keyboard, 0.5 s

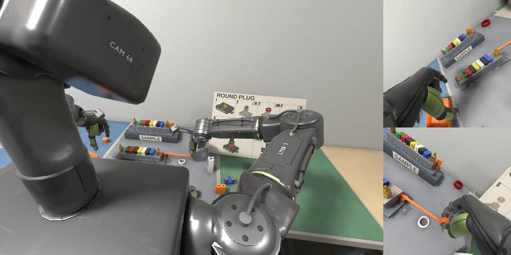R 14 530 645, -13 99 1, 5 0 100, 11, tips 15 34 125, 24 60 125, 6 59 126, -10 41 61, -22 40 55. L -345 427 586, 1 100 1, -13 1 -99, 47, tips 15 -4 124, 15 -89 126, 7 -44 74, -10 -41 66, -21 -39 59. Base. Camera 1463, 1 52 85, 100 -2 0

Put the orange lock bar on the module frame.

R> z10 thumb -1 -12 1 index 1 9 1 middle 0 9 1 L> x1
